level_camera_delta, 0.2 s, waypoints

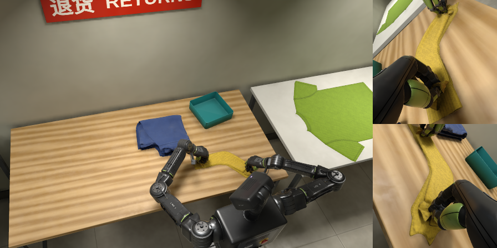R 500 1647 1041, -4 100 4, -79 -6 61, 0, tips 14 52 120, 20 56 125, 3 56 125, -12 51 122, -28 53 110. L 215 1646 1087, 5 100 2, -95 5 -31, 0, tips 17 -46 121, 21 -59 125, 4 -55 123, -12 -53 121, -28 -55 110. Base. Camera 1673, 6 77 64, 100 -8 0

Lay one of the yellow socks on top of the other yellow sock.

R498500496501500500500t505517491i501486494m501493497r500500500 L500499499500500498501t502479488i499518493m500504498r500500500l500500500 B501500500
